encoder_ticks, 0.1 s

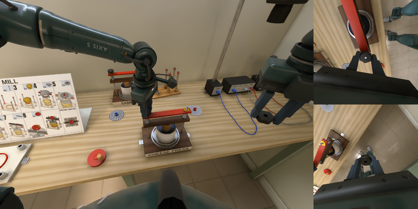R joints 122 61 -93 124 -64 102 -90, 333 -235 332, 0 0 -100, -42 -91 0, 34. L joints 119 21 -120 101 -65 69 142, 438 72 213, 0 0 -100, -96 27 0, 33. Torso joints 491. Base. Head 5 42. Camera 113 7 545, 74 6 -67, 9 -100 0
3433,2745,985,3459,1323,3203,1019,34,3408,2289,681,3194,1312,2832,3659,33,491,0,0,2048,2104,2527

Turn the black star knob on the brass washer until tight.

3433,2744,985,3459,1323,3203,1019,30,3407,2291,681,3192,1312,2833,3657,31,491,0,0,2048,2102,2527
